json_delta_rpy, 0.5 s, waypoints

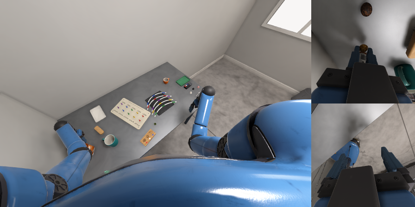R 430 -419 179, 0 0 -100, 0 -100 0, 94. L 400 516 44, -25 -7 -97, 29 -96 0, 22. Base. Camera 99 -14 907, 52 -11 -84, -21 -98 0

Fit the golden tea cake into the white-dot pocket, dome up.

{"right": {"position": {"x": -0.1, "y": -0.4, "z": -0.1}}, "left": {"position": {"x": 34.5, "y": -56.8, "z": 55.0}, "rotation": {"roll": 0.3, "pitch": -0.6, "yaw": -0.9}, "grip": 0.16}, "base": {"forward": 0.1, "left": -0.1, "turn_left": 0.0}}
